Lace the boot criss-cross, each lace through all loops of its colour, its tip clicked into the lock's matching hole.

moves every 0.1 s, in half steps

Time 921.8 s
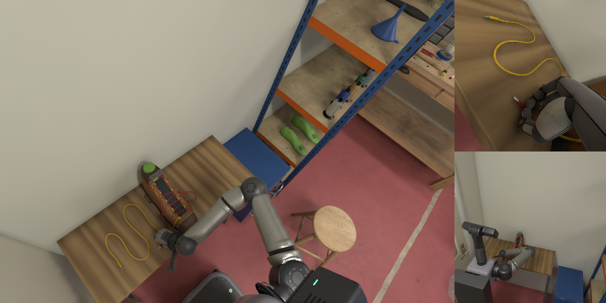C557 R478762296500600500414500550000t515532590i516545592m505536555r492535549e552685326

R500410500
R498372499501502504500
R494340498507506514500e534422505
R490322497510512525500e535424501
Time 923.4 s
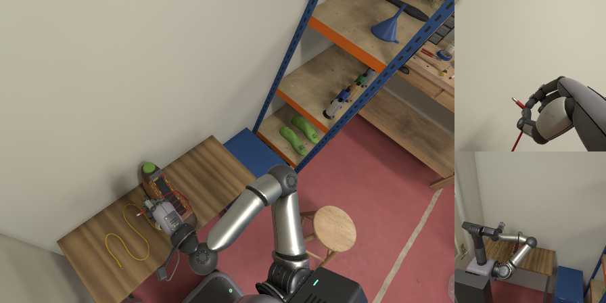C557 R472660299433561543469425558000t515532590i516545592m505537554r492536548e562648320

R520314503529520553500e514450471
R519316505529518553500e512454470
R519316505529518553500e507454467
R519316505529518553500e503456466
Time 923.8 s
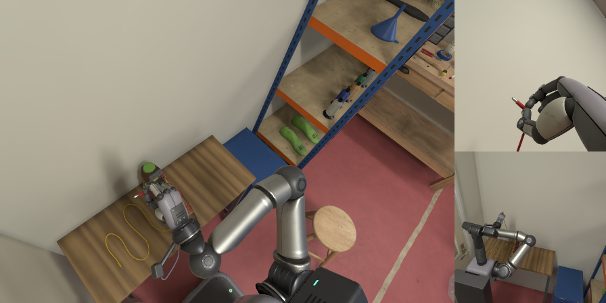C557 R474631301425533557497412547000t515532590i516545592m505537554r492536548e564640315

R517322505528518551500e497460464
R515334504526518548500e493464465
R512364503523514539500
R510398503517512529500
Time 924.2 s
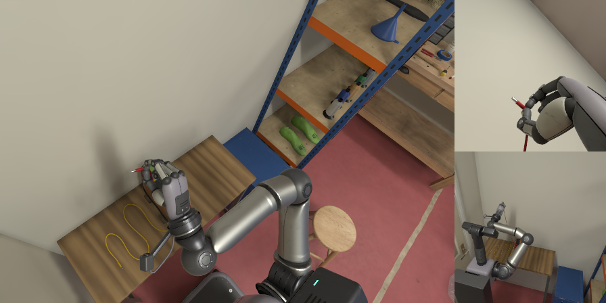C557 R477604302426505567524409534000t515532590i516545592m505537554r492536548e564635310

R506438502
R502466501506504510500
R501486498
R499496498501500502500
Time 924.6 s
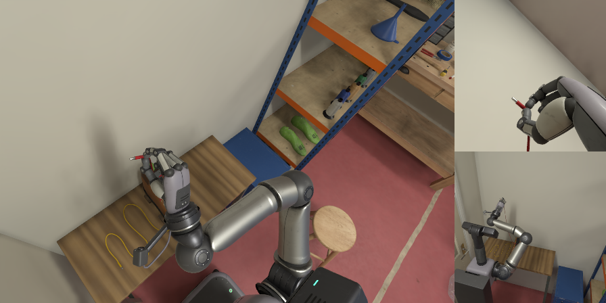C557 R478596303428497569532410529000t515532590i516545592m505537554r492536548e563633308

hold
R499500498
hold
hold
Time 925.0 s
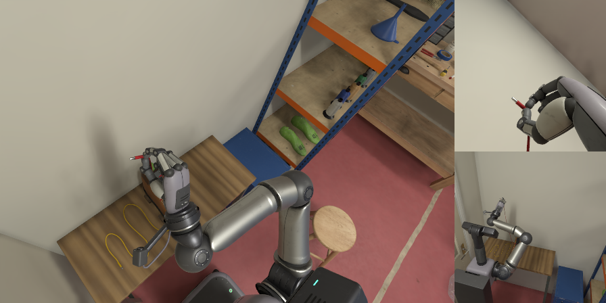C557 R478596302428496569533410529000t515532590i516545592m505537554r492536548e563633308

hold
hold
hold
hold
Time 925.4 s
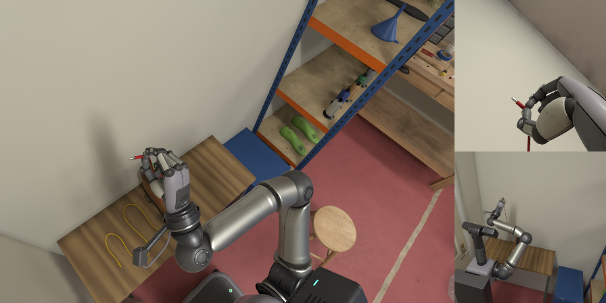C557 R478596302428496569533410529000t515532590i516545592m505537554r492536548e563633308

hold
hold
hold
hold
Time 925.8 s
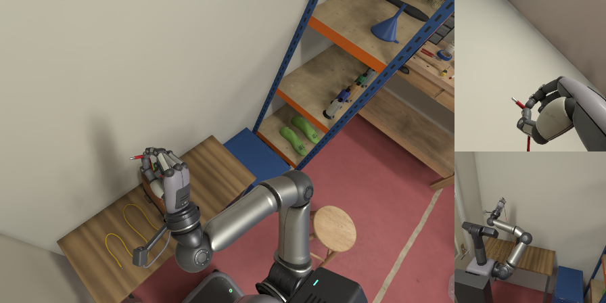C557 R478596302428496569533410529000t515532590i516545592m505537554r492536548e563633308

hold
hold
hold
hold
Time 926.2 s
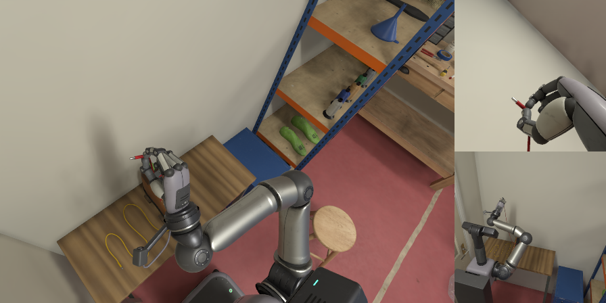C557 R478596302428496569533410529000t515532590i516545592m505537554r492536548e563633308

hold
hold
hold
hold
